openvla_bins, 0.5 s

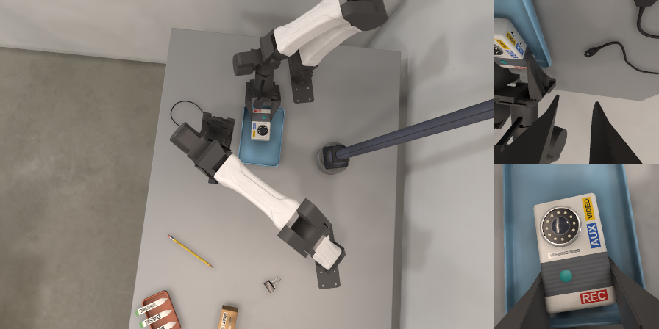R 46 -151 1001, -4 68 73, -100 -5 -1, 60. L -80 -94 912, 15 -62 77, -97 -24 0, 35. Camera 1845, 2 -13 -99

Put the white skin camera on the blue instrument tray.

128 129 126 124 128 127 254 128 128 128 128 128 128 119
